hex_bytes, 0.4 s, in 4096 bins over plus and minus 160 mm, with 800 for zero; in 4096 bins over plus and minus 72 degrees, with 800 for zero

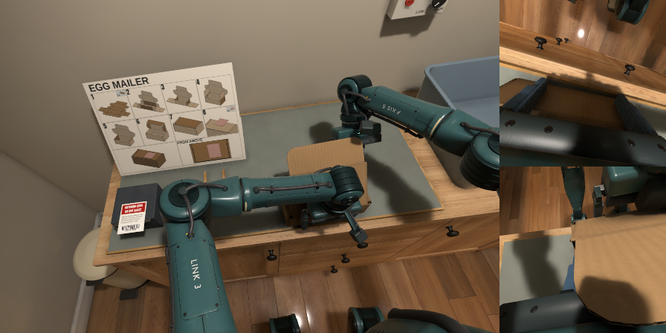R 234 601 349, 9 78 -62, -98 -4 -20, 2. L 149 666 236, 1 100 1, -99 1 -17, 110. Base. Camera 718, -7 85 53, 100 8 0

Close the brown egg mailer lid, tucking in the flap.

7FC7F78018037F6802DEE800800800800800800003800800800
